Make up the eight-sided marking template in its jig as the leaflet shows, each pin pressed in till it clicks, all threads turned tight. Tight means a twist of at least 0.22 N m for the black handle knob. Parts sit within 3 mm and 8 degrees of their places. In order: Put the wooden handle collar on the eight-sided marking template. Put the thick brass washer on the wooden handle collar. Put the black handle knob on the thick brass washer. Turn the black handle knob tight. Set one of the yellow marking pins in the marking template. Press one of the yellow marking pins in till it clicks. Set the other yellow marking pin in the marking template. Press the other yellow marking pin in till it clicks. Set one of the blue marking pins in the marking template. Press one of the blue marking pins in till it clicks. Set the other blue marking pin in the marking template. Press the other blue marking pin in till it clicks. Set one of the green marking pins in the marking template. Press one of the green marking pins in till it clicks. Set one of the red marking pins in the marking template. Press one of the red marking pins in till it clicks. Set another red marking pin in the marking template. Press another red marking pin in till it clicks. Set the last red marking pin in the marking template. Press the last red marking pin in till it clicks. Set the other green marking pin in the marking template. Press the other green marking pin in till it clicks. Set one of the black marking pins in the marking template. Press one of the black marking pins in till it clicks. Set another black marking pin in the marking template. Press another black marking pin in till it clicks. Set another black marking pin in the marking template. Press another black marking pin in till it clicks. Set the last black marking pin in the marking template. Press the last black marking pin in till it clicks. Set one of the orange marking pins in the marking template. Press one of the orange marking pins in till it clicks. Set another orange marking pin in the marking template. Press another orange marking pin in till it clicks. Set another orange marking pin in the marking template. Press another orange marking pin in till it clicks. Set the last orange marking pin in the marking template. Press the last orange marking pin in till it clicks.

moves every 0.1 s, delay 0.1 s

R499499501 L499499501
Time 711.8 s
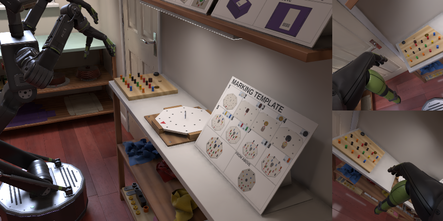C525 R424606619500600501589499545096t515488623i521606624m504606625r487607622l472604602e378608557 L393587705500600501411500455096t515512623i521394624m504394625r487393622l472396602e330555758

hold
Ri501500500r500489501l500498501
Ri502500500m501500500r500458494l502476507
Rm502500500r502436467l506446496
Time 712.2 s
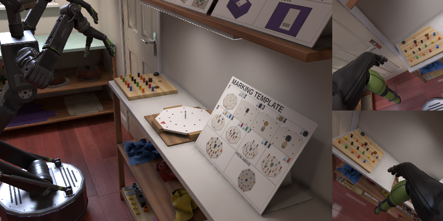C525 R424606619500600501589499545096t515488623i522605624m504606625r487600622l472603603e378609558 L393587705500600501411500455096t515512623i521394624m504394625r487393622l472396602e330555758

Rm502500500r503448447l507438468
Ri501500500r502476454l504461454
Rr501496475l502487462
Rr500500493l500501483
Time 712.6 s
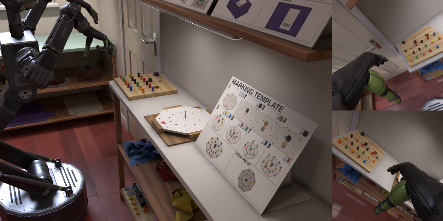C525 R424606619500600501589499545096t515488623i523605624m506606625r490540571l478538570e378609558 L393587705500600501411500455096t515512623i521394624m504394625r487393622l472396602e330555758

hold
R500499501r500500498l501500498
R503502502501500500500
R506506503502501501500
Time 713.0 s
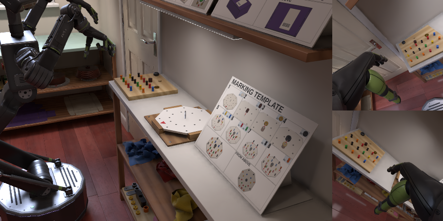C525 R424606619500600501589499545096t515488623i524605624m506606625r490540567l479539560e378609558 L393587705500600501411500455096t515512623i521394624m504394625r487393622l472396602e330555758

R511510505504501502500
R515515509505501502500
R518519514505500503500e516523508 Le501500499
R520522519506500503500e521527513
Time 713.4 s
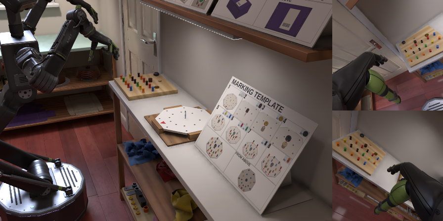C525 R430612622497600507590499544096t515488623i524605624m506606625r490540566l479539560e382614559 L393587705500600501411500455096t515512623i521394624m504394625r487393622l472396602e330555758

R522523527506499502500e525529517
R522526535505498503500e527528521
R520524543504496502500e529523526
R517523551502495501500e531519532
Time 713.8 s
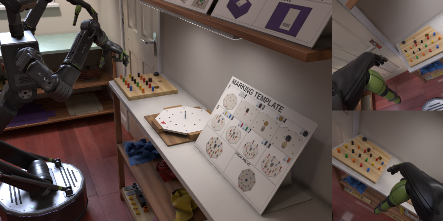C525 R439623634492599515589500546096t515488623i524605624m506606625r490540566l479539560e392625566 L393587705500600501411500455096t515512623i521394624m504394625r487393622l472396602e330555758

R513520557501494499500e530514534
R509516560500493497500e529509537 L499500501
R504512561499492496500e527505538
R499509560498492495500e524500538
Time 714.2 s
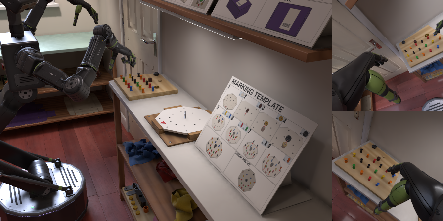C525 R445631659492599515584499554096t515488623i524605624m506606625r490540566l479539560e406632581 L393587705499600501411500455096t515512623i521394624m504394625r487393622l472396602e330555758

R495507556497492494500e521497538
R493504551496492493500e518492535
R492501544497493493500e514491530
R491500536497494493500e510493523
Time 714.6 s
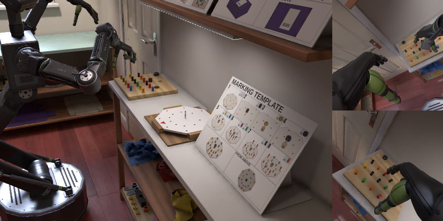C525 R444634682499600509576495564096t515488623i524605624m506606625r490540566l479539560e415630598 L393587705499600501411500455096t515512623i521394624m504394625r487393622l472396602e330555758

R492500527498495494500e507494519
R494499518499497496500e504495511
R497499509499499498500
hold
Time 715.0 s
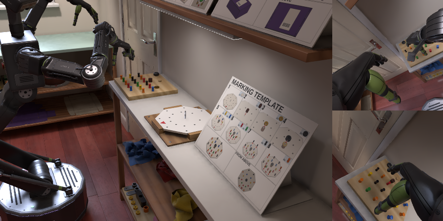C525 R442635692505600506572492569096t515488623i524605624m506606625r490540566l479539560e419627607 L393587705499600501411500455096t515512623i521394624m504394625r487393622l472396602e330555758

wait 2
R498499500
hold
R497498501
hold
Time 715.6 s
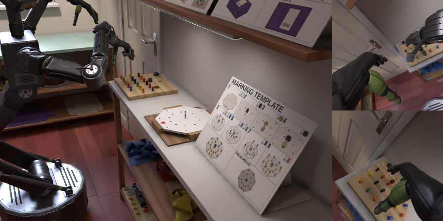C525 R442635692506600505572492569096t515488623i524605624m506606625r490540566l479539560e419627607 L393587705499600501411500455096t515512623i521394624m504394625r487393622l472396602e330555758

hold
R498499500
B502496499
B508486495
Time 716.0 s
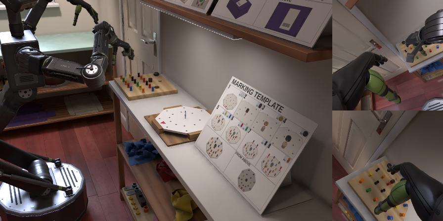C525 R441634692506600505572492569096t515488623i524605624m506606625r490540566l479539560e419627608 L393587705500600501411500455096t515512623i521394624m504394625r487393622l472396602e330555758

B516472491
B523460487
B527453485
B528452484
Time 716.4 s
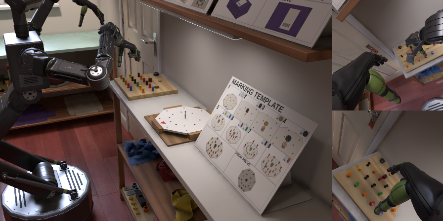C525 R454634680506600505574492567096t515488623i524605624m506606625r490540566l479539560e427627598 L405587694500600500409500458096t515512623i521394624m504394625r487393622l472396602e343555751

B525456485
B520465488
B512478492
hold
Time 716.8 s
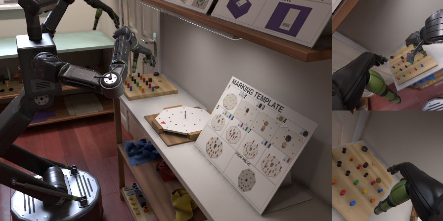C525 R472635662506600505577492563096t515488623i524605624m506606625r490540566l479539560e442627581 L425587678499600501408500461096t515512623i521394624m504394625r487393622l472396602e364555738

hold
hold
hold
hold
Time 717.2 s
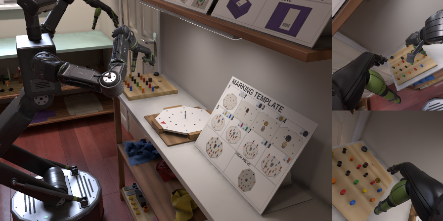C525 R470634663507600505577492564096t515488623i524605624m506606625r490540566l479539560e444627580 L423587679500600500408500462096t515512623i521394624m504394625r487393622l472396602e365555737

hold
hold
hold
hold
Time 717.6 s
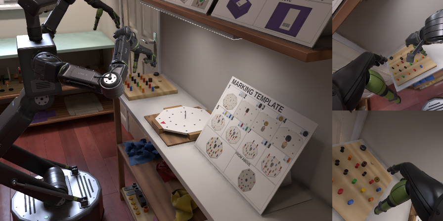C525 R472635662506600505577492563096t515488623i524605624m506606625r490540566l479539560e443627579 L425587678499600501408500462096t515512623i521394624m504394625r487393622l472396602e366555736

hold
R501502510500499500500t500506501i500491501m500493500 L492499509
R503506521500498500500t500512501i500485501m500488500 L484500518
R503510535499496500500t500512501i500486501m500488500 L474499529
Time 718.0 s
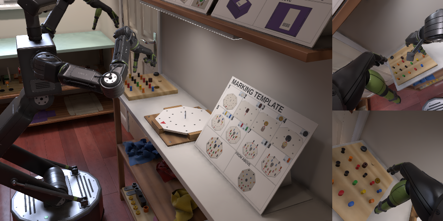C525 R473635665506600505576492564095t515491624i524600625m506603625r490540566l479539560e444627580 L423587680500600501408500462096t515512623i521394624m504394625r487393622l472396602e365555737

R504512544499494501500t500513500i500489500m500488500 L467499537
R504516547499493501500t500512500i500489500m500488500 L463499541e468509536
R505519546499493500500t500513500i500490500m500488500 L463499540e466511535
R504524541499493500500t500513500i500489500m500488500 L463498539e466515534
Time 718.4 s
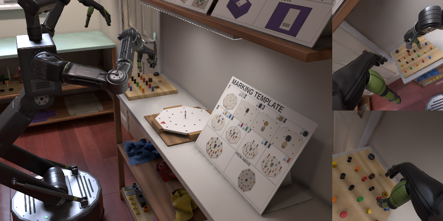C525 R475642683504600504570495571063t515507624i524584626m506587625r490540566l479539560e447629595 L409587696500600500408500462096t515512623i521394624m504394625r487393622l472396602e354558752

R504526534500494500500t500511500i500490500m500488500 L464499539e466519532
R502525522500496500500t500508500i500495500m500495500 L465499538e466521529
R500519511500498500500t500502500i500496500m500495500 L468499535e468521525
R500510503t500502500 L475499527
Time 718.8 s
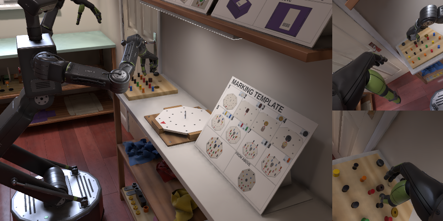C525 R476653696503600503565496576040t515519624i524574626m506575625r490540566l479539560e447633606 L394587713500600500408500462096t515512623i521394624m504394625r487393622l472396602e339566766

R500503499t501508499i500493499m500494499r500501499l500500499 L482499518
R500500498501500500500t500502500i500499500m500499500r500501500 L491499508
R500499498i500501500
hold
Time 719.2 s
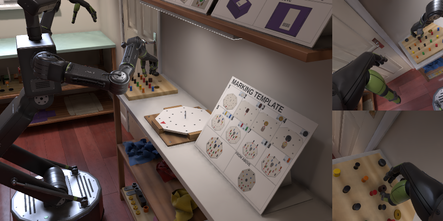C525 R476655697503600503565496576032t516524624i524570625m506571625r490540566l479539559e447635606 L388587720500600500408500462096t515512623i521394624m504394625r487393622l472396602e331572771

hold
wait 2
R500499498l500500501 L499498498
L498497498
hold
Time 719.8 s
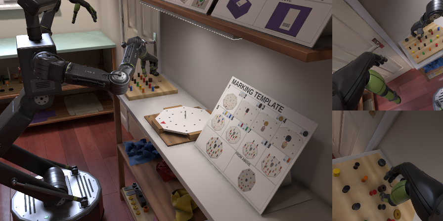C525 R477655696503600503565496576035t515522624i524572626m506572625r490541566l479539559e446635606 L388587720500600501408500462096t515512623i521394624m504394625r487393622l472396602e331571771

L499499498
hold
hold
R503501499
R505503498
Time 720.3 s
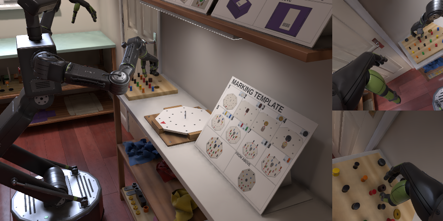C525 R477655696503600503565496576035t515522624i524572626m506572625r490541566l479539560e446635606 L388587720500600501408500462096t515512623i521394624m504394625r487393622l472396602e331571771

hold
R501500499
hold
hold
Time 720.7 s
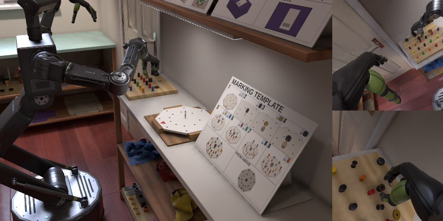C525 R479656696503600503565496576035t515522624i524572626m506572625r490541566l479539560e446635606 L388587720500600501408500462096t515512623i521394624m504394625r487393622l472396602e331571771

R499507500t500505500i500494500m500495500
R498514500
R498515499i500494500m500495500
R499511499t500504500i500494500m500495500
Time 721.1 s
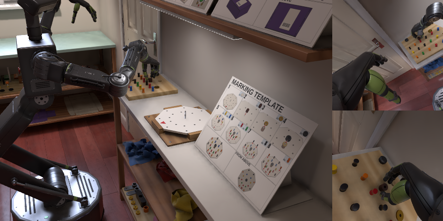C525 R478660696503600503565496576027t515526624i524567626m506568625r490541566l479539560e446637605 L388587720500600501408500462096t515512623i521394624m504394625r487393622l472396602e331571771

Rt500504500i500494500m500495500
Rt500504500i500494500m500495500
Rt500504500i500494500m500495500
R500499499t500502500i500494500m500495500
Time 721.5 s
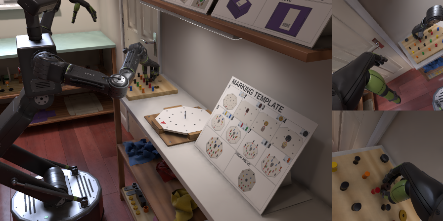C525 R478662696503600503565496576017t515529625i524561626m506563626r490541566l479539560e446639605 L388587720500600501408500462096t515512623i521394624m504394625r487393622l472396602e331571771

Ri500498499m500499499
Rt500508498i499497498m500498498r500500499l500500499
Rt501514496i499495498m500496498r500500497l501500497
R499499499t501516495i499493498m500494498
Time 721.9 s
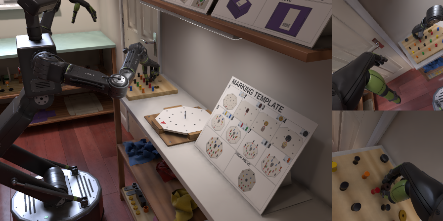C525 R478662696503600503565496576015t515530625i524559625m506562625r490541566l478539560e446639605 L388587720500600501408500462096t515512623i521394624m504394625r487393622l472396602e331571771

Rr500500497l501501497
Ri498492497m500492497r500500497l501500497
R499497499m500491496
R499489499t502513496r500500497l500500498
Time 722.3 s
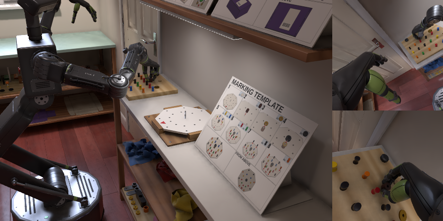C525 R478662696503600503565496576013t515532624i524558625m506562626r490541562l479539556e445639605 L388587720500600501408500462096t515512623i521394624m504394625r487393622l472396602e331571771

R500481498
R503479490500501500500t502514496r500500497l500500498
R507482479500503500500
R512485464500505500500m500492497r500501497l500501498
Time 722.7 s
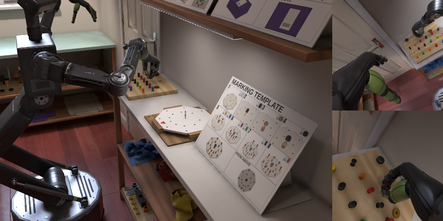C525 R479655693503600503566496575013t515531624i524558625m506561625r490540559l479539553e446636605 L388587720500600501408500462096t515512623i521394624m504394625r487393622l472396602e331571771

R516488453500507500500
R517491447500509500500e496494461
R518493446500510500500e494493461
R518494446500510500500m499492497r499501499l500501499
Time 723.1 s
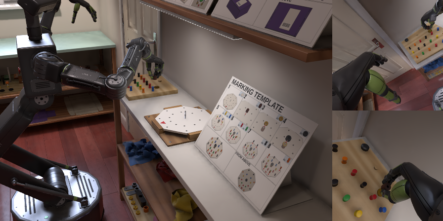C525 R486651673504600503574495567013t515531624i524558625m507561625r490541557l478540552e445634591 L388587720500600501408500462096t515512623i521394624m504394625r487393622l472396602e331571771

R518495447500511501500 L499499500
R518495447499512500500
R518495446499512500500
R517494446500512500500
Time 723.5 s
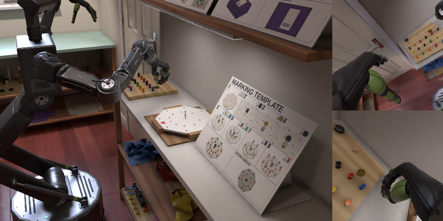C525 R494649650504600502584496554013t515531624i524558625m506561625r490542556l478541551e441632575 L388587720500600501408500462096t515512623i521394624m504394625r487393622l472396602e331571771

R517494447500513500500
R518495447499513500500
R518494447499513500500
R518494447500512500500e487492479
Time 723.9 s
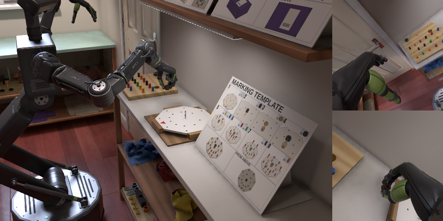C525 R502647627504600502593496537013t515531624i524558625m506561625r490542556l478541551e435630563 L388587720500600501408500462096t515512623i521394624m504394625r487393622l472396602e331571771

R518494447500512500500e487490480
R517494447499511500500
R517494448499511499500
R518495448500510499500
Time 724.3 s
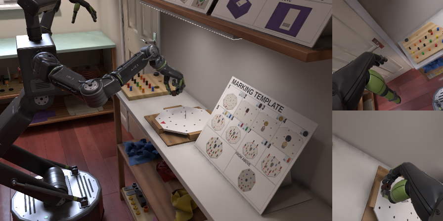C525 R510645604504600501598496521013t515531624i524558625m506561625r490542556l478541551e430627555 L388587719500600501408500462096t515512623i521394624m504394625r487393622l472396602e331571771

R517497448500509500500
R516499451499507500500
R514500458499506499500
R509504471
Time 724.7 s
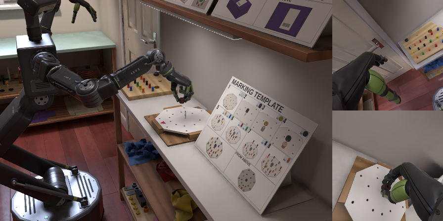C525 R518645582504600500600496509013t515531624i524558625m506561625r490542556l478541551e427625552 L388587719500600501408500462096t515512623i521394624m504394625r487393622l472396602e331571771

R505508484500502500500
R501507494
R500503500
hold
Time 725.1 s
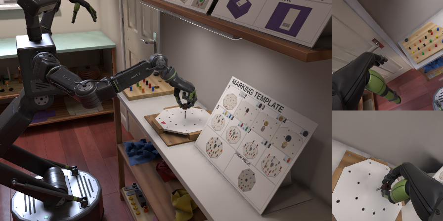C525 R520648575504600501600496506013t515531624i524558625m506561625r490542556l478541551e426626551 L388587719500600501408500462096t515512623i521394624m504394625r487393622l472396602e331571771

hold
hold
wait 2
R498498502
hold
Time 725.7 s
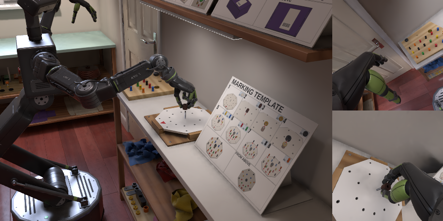C525 R520648576504600500600496506013t515531624i524558625m506561625r490542556l478541551e426626551 L388587719500600501408500462096t515512623i521394624m504394625r487393622l472396602e331571771

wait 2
R500500501
R500502502
R500503502
R500503501
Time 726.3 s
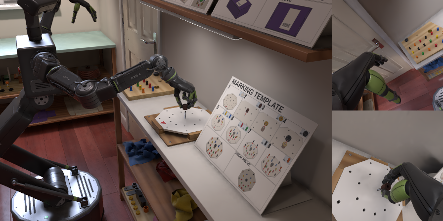C525 R520648576504600500600496506013t515531624i524558625m506561625r490542556l478541551e426626551 L388587719500600501408500462096t515512623i521394624m504394625r487393622l472396602e331571771

R500502501
R499502501
R499503501
R499503500
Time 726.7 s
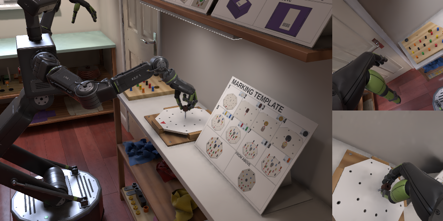C525 R520650576504600500600496506013t515531624i524558625m506561625r490542556l478541551e426626551 L388587719500600501408500462096t515512623i521394624m504394625r487393622l472396602e331571771

R499503500
R498503501
R498504501
R499504501
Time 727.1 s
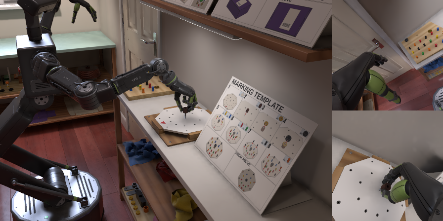C525 R520652576504600500600496506013t515531624i524558625m506561625r490542556l478541551e426627550 L388587719500600501408500462096t515512623i521394624m504394625r487393622l472396602e331571771

R499504501
R499504501
R499504500
R499503500
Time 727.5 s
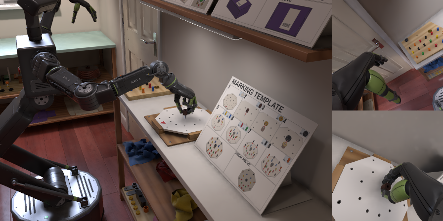C525 R520655576504600500600496506013t515531624i524558625m506561625r490542556l478541551e425628550 L388587719500600501408500462096t515512623i521394624m504394625r487393622l472396602e331571771

R499503501
R499504501
R499504501
R499504501
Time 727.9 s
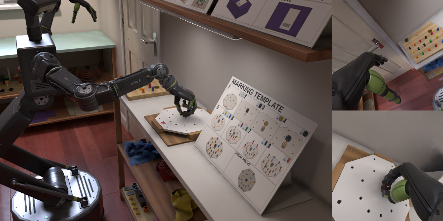C525 R520657576504600500600496506013t515531624i524558625m506561625r490542556l478541551e425628550 L388587719500600501408500462096t515512623i521394624m504394625r487393622l472396602e331571771

R498504501
R498504500
R499502500
R499500501
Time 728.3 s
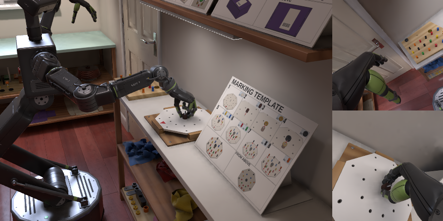C525 R520660576504600500600496506013t515531624i524558625m506561625r490542556l478541551e424629549 L388587719500600501408500462096t515512623i521394624m504394625r487393622l472396602e331571771

R499500501
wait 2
Rt500509498i499496499m500495498r500501500
Rt500501500i500499500m500499500r500501500
Rt500498500i500502500m500502500r500499500
Rt500496500i500504500m500504500r500499500
Rt500493500i500511500m500508500r500499501l500499501
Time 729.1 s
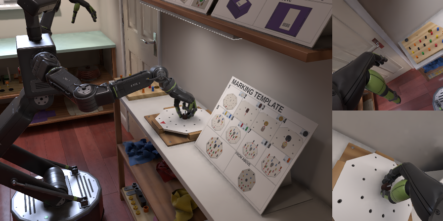C525 R520660576504600500600496506017t515529624i524559625m506563625r490542556l478541551e424629549 L388587719500600501408500462096t515512623i521394624m504394625r487393622l472396602e331571771

Rt500490500i500514500m500511500r500499504l501498503
Rt500490500i500510500m500507500l501498505
Rt500491500r500499507
Rm501500500
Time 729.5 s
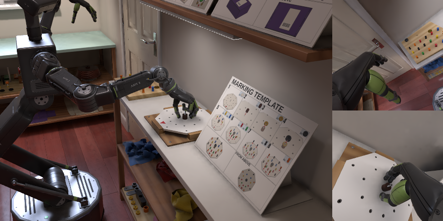C525 R520660576504600500600496506037t515520624i524572625m506573625r490541560l479539555e424629549 L388587719500600501408500462096t515512623i521394624m504394625r487393622l472396602e331571771

Rr500500504l500500502
Rr500500502l500500502
R499498501t500499500r500500502
R499495501t499500500l501500502
R499490501t500502500
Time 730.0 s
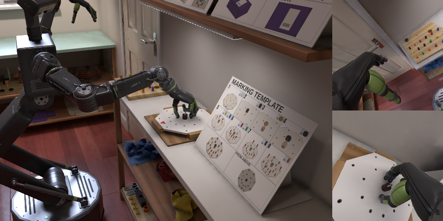C525 R520660576504600500600496506041t515516624i524572625m507572625r490540565l478539558e424629549 L388587719500600501408500462096t515512623i521394624m504394625r487393622l472396602e331571771

R499485500t500505500
R499481500l500500501
R499482501
hold
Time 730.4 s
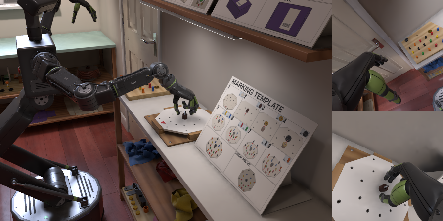C525 R520655576504600500600496506037t515520624i524572625m507572625r490540566l479539559e425628550 L388587719500600501408500462096t515512623i521394624m504394625r487393622l472396602e331571771

hold
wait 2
R499498501
Rt500498501i499503501m499498499
Rt499489502i497513502m499485490
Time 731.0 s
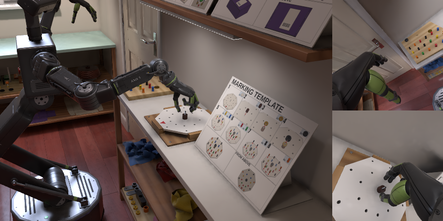C525 R520653576504600500600496506036t515521624i524573626m507572625r490540566l479539560e426627550 L388587719500600501408500462096t515512623i521394624m504394625r487393622l472396602e331571771

Rt499477501i495525501m499473471
Rt500472498i493528497m500475459
Rt501477497i494520496m501486464
hold
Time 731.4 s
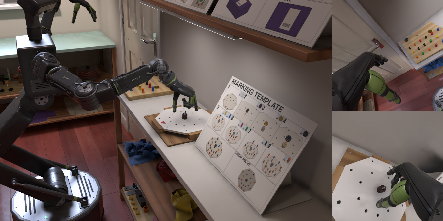C525 R520652576504600500600496506060t515497625i518600626m506544590r490540566l479539560e426627550 L388587719500600501408500462096t515512623i521394624m504394625r487393622l472396602e331571771

Rm500498492
Rm500500495
R499498501t500503501i500497501m500501496
R497494508500499500500t500515501i500488501
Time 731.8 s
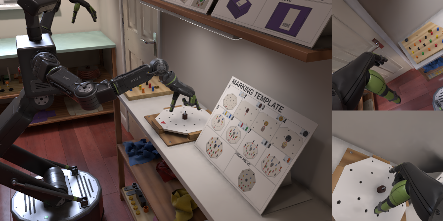C525 R520652576504600500600496506071t515488623i516606624m506543576r490540566l479539560e426627550 L388587719500600501408500462096t515512623i521394624m504394625r487393622l472396602e331571771

R493490518500498500500t500515501i500489502e500496500
R488490533500495500500i500487498
R485494544500493500500t500507495i500488489
R482499552500492500500t500510489i499488486
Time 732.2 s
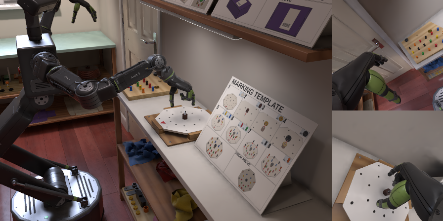C525 R517650586504600501599496511049t515503624i516590625m506544574r490540566l479539560e426626551 L388587719500600501408500462096t515512623i521394624m504394625r487393622l472396602e331571771

R482501553500491500500t500511483i500489485
R481502554500489500500t500509486i501490491
R481503554500488500500t501509492i501496496
R481504554500487500500t500503497i500498499
